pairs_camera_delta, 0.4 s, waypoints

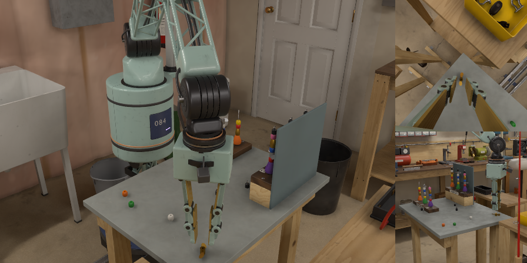R 13 237 939, 0 90 43, -99 -8 15, 30. Camera 682, 1 -90 -43

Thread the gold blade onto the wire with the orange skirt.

position x=+0 y=+36 z=+17 rotation rx=-0.1 ry=+0.0 rz=+0.0
